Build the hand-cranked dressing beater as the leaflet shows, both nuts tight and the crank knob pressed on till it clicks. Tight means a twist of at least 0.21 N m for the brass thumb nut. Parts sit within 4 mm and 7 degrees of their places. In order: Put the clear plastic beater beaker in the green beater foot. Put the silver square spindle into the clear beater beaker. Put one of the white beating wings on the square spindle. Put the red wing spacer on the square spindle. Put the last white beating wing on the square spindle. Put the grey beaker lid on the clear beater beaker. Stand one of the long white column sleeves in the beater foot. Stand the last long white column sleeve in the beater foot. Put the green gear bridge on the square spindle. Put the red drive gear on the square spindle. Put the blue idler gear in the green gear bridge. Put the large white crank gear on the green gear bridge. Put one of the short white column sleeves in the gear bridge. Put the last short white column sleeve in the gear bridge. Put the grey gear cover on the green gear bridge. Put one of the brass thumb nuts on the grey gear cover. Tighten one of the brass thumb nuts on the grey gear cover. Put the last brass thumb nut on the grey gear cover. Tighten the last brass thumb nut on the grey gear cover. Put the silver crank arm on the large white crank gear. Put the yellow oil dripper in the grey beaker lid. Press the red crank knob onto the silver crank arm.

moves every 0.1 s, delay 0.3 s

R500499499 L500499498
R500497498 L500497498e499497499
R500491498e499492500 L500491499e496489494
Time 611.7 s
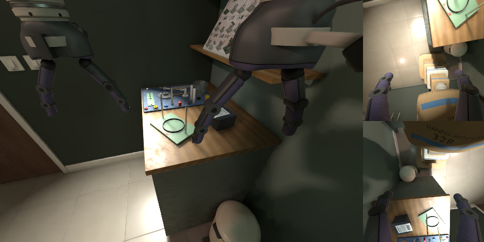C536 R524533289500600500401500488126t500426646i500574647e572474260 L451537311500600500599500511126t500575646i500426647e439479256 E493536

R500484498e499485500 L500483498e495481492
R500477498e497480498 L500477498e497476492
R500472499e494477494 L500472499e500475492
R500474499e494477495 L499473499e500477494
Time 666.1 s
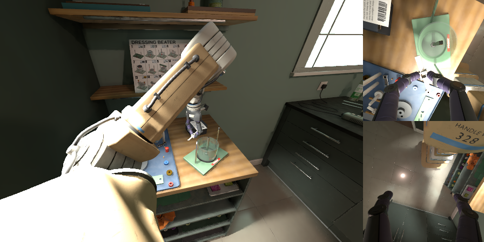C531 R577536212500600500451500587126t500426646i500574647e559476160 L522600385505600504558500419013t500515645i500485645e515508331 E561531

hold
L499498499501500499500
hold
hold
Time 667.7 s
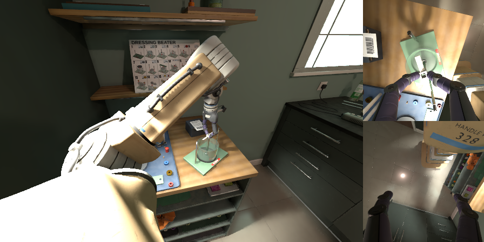C531 R577536212500600500451500587126t500426646i500574647e559476159 L536603386506600504544501410013t500515645i500485645e517513332 E561531

hold
hold
hold
L499507498
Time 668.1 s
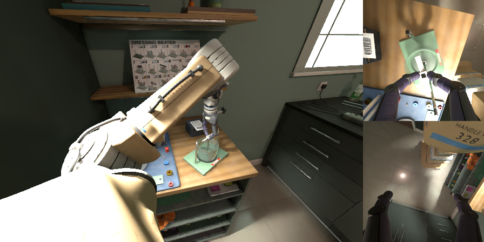C531 R577536212500600500451500587126t500426646i500574647e559476159 L536605386506600504544501410013t500515645i500485645e518514332 E561531

L499517498
L500524499
L500526499
L499526499501500499500
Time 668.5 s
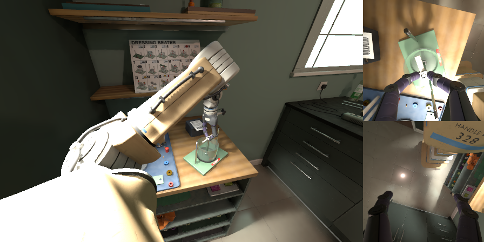C531 R577536212500600500451500587126t500426646i500574647e559476160 L536609386506600504544500410013t500515645i500485645e519516333 E561531

L498525498
L499520498
L500513499
L499507499
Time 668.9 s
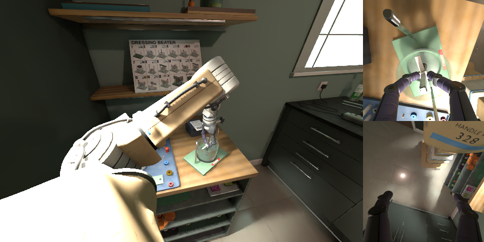C531 R577536212500600500451500587126t500426646i500574647e559476159 L535621386507600504544501410013t500515645i500485645e521524334 E561531

hold
hold
hold
Lt500493497i500510496
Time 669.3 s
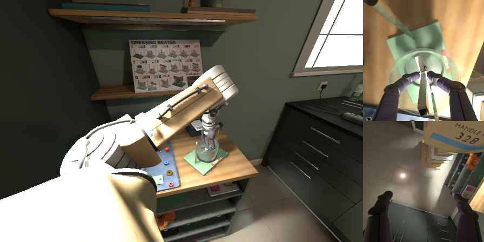C531 R576536212500600500451500587126t500426646i500574647e559476159 L535625386507600504544501410013t500515645i500485645e521527335 E561531

Lt500499500i500501500
Lt500502500i500498500
Lt500502500
hold
hold
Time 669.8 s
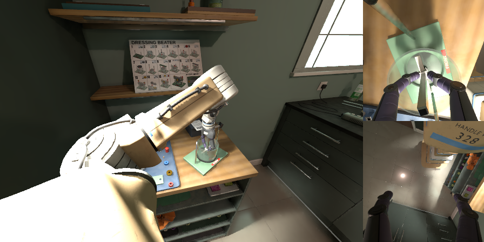C531 R577536212500600500451500587126t500426646i500574647e559476159 L535625386507600504544501410016t500516646i500484646e521527335 E561531

hold
hold
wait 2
L500491498
L500479498
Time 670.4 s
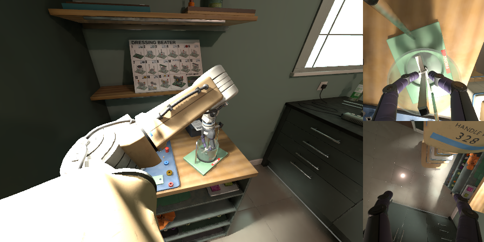C531 R577536212500600500451500587126t500426646i500574647e559476159 L535625386507600504544501410018t500518645i500483646e521527335 E561531

L499464498i500499500
L499451498t500501500
L486452500500496500500i500498501
L464463502501488498500t500502501
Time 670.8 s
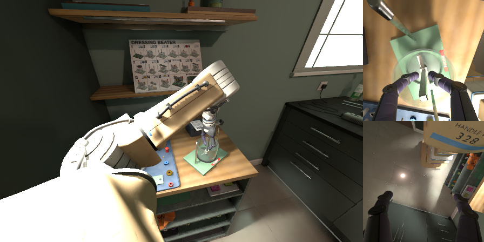C531 R576536212500600500451500587126t500426646i500574647e559476159 L536617386507600504544501410018t500518645i500483646e521521333 E561531

L447480504502481496500
L439492507503478496500
L437499509503478496500
L437503511503478496500
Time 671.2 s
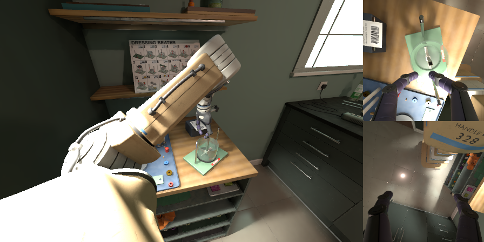C531 R576536212500600500451500587126t500426646i500574647e559476160 L522601387510599508558501419022t500520646i500481646e516510331 E561531

L439505512504478497500
L440506514505478498500e476501520
L440507515505477498500e472502521
L442508515505478498500e472506521
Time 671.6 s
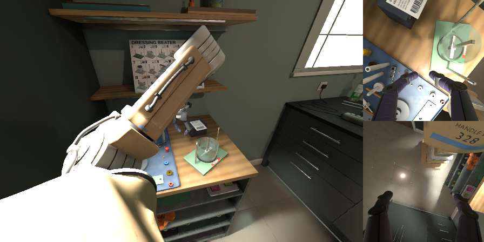C531 R577536212500600500451500587126t500426646i500574647e559476160 L495603393512598517582500443022t500520646i500481647e508508338 E561531

L441510517505478499500e471509522
L443511519506478500500e470511521
L442512520506478500500
L445512521506479500500
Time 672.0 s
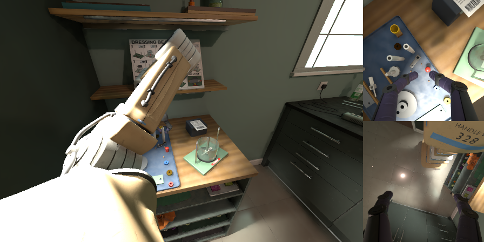C531 R577536212500600500451500587126t500426646i500574647e559476160 L470607401508596527596499473022t500520646i500481647e494510347 E561531

L444513523506478501500
L445514524507478501500
L447515524507479501500
L447517526506478502500
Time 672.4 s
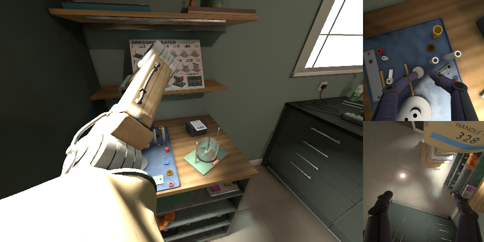C531 R577536212500600500451500587126t500426646i500574647e559476159 L445614411498594535600500506022t500520646i500481647e480517356 E561531

L450518527506479502500e465527508
L457518526505482502500e466529505
L465518522504485502500e470531503
L476516515504490502500e478526501
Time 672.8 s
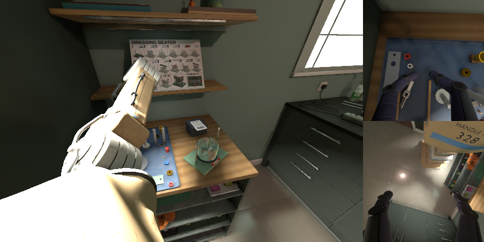C531 R577536212500600500451500587126t500426646i500574647e560477159 L421622422484591539593500537022t500520646i500481647e465528360 E561531

L488509508503495502500
L496502503
hold
L501498499501500500500
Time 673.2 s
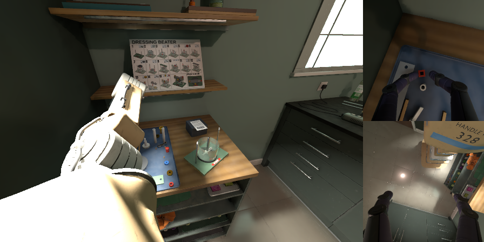C531 R577536212500600500451500587126t500426646i500574647e560476159 L410629430476589539585500552022t500520646i500481647e455538361 E561531

hold
L500503498500499500500
L499510496500496500500
L499514496
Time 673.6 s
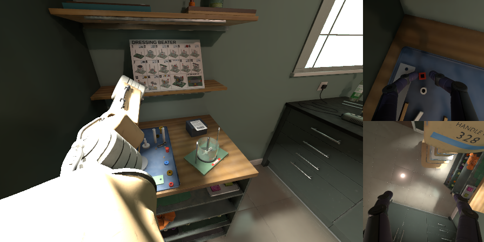C531 R577536212500600500451500587126t500426646i500574647e560477159 L410630430475588540585500553022t500520646i500481647e455538361 E561531

L500514497501498500500
L500510498
hold
hold
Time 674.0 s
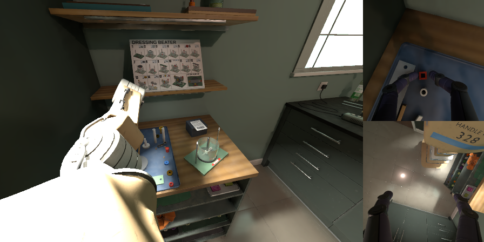C531 R577536212500600500451500587126t500426646i500574647e560477159 L410636429473588539583500556022t500520646i500481647e454543361 E561531

L500497498
Lt500494500i500505500
hold
Lt500494500i500505500
Lt500498499i500502499
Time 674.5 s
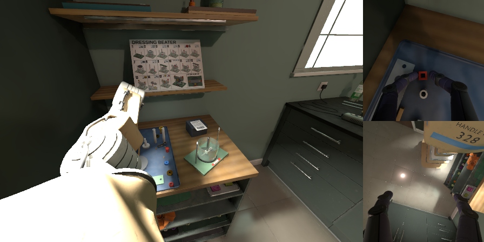C531 R577536212500600500451500587126t500426646i500574647e560477159 L409637429473588539583500556022t500520646i500481647e454544361 E561531

Lt500494497i500509496
Lt500489495i500516493
Lt500487494i500520491
Li500519492
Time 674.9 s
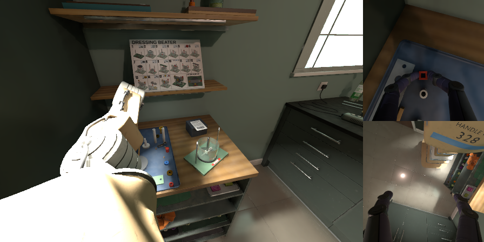C531 R577536212500600500451500587126t500426646i500574647e560476159 L409637429473588539583500556015t500515646i500484647e454544361 E561531

hold
Lt500488495
hold
hold
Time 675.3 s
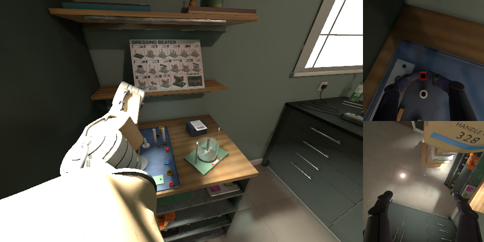C531 R577536212500600500451500587126t500426646i500574647e560476159 L409637429473588539583500556012t500514645i500485646e454544361 E561531

hold
hold
L501498498
hold
L500498498
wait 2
L503487497500501500500
L508475494500503500500
L520467488500508500500
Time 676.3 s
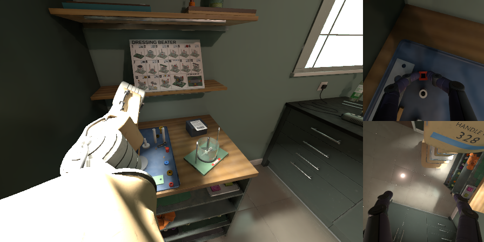C531 R577536212500600500451500587126t500426646i500574647e560476159 L410637429473588539583500556012t500514645i500485646e454544361 E561531

L532464481499512500500
L541465477499515500500
L546469475500517500500e536466490
L549474475499518499500e533469487
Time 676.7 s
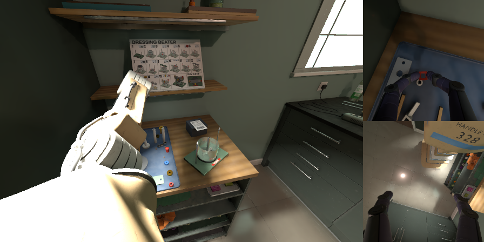C531 R577536212500600500451500587126t500426646i500574647e560476159 L418625425478588542588500547012t500514645i500485646e465530361 E561531

L552476475499519499500e534473485
L554479475499519500500e533476483
L554481475499519500500
L554483476499519500500
